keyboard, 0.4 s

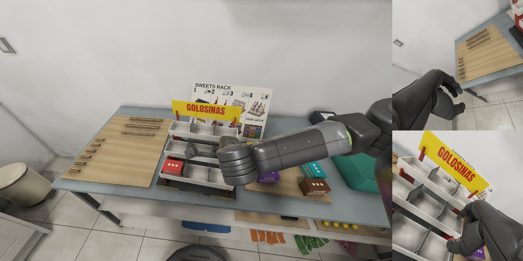R 95 420 309, 3 98 19, 20 -20 96, 35, tips 15 12 124, 15 81 125, 6 44 74, -10 40 66, -21 39 60. L -461 319 123, 0 100 0, 20 0 -98, 18, tips 13 -29 124, 21 -62 125, 4 -62 125, -10 -40 66, -22 -39 60. Base. Camera 609, 0 68 73, 100 0 0

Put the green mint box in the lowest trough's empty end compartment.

R> d90 f7 w19 x1
